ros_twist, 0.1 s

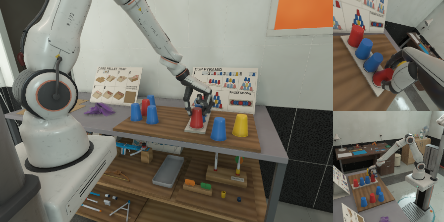R 515 -388 905, -1 1 -100, 29 -96 -1, 44, tips 21 31 176, 34 96 178, 9 97 178, -14 60 81, -31 59 74. Base. Camera -339 -365 1214, 93 14 -34, 14 -99 -3

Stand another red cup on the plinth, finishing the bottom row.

twist: {linear: {x: 0.000, y: 0.000, z: 0.000}, angular: {x: 0.00, y: 0.00, z: 0.00}}
gripper: {position: 0.029}
thumb: {thumb_x: 0.000, thumb_y: 0.000, thumb_z: 0.000}
index: {index_x: 0.000, index_y: 0.000, index_z: 0.000}
middle: {middle_x: 0.000, middle_y: 0.000, middle_z: 0.000}
ring: {ring_x: 0.000, ring_y: 0.000, ring_z: 0.000}
little: {little_x: 0.000, little_y: 0.000, little_z: 0.000}
cmd_vel: {linear: {x: 0.000, y: 0.000}, angular: {z: 0.00}}
